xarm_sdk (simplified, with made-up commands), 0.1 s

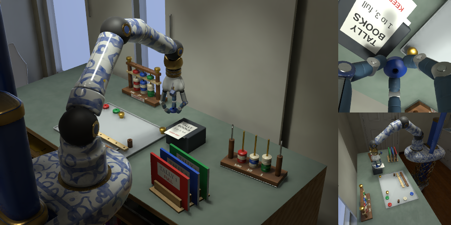R 602 149 137, 0 1 -100, -19 98 1, 27, tips 0 -21 146, 18 11 147, -19 11 146. Base. Camera -578 -989 1029, 62 61 -49, 70 -72 -1
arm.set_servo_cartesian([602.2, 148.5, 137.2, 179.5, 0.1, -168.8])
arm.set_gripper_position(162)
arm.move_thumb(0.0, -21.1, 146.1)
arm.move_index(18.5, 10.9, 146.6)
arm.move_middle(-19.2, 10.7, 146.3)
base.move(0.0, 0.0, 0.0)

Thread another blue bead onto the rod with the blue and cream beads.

arm.set_servo_cartesian([608.0, 85.2, 160.9, 179.6, 0.1, -175.8])
arm.set_gripper_position(75)
arm.move_thumb(0.0, -11.9, 142.1)
arm.move_index(4.6, 2.6, 139.6)
arm.move_middle(-6.0, 3.8, 140.2)
base.move(0.0, 0.1, 0.0)
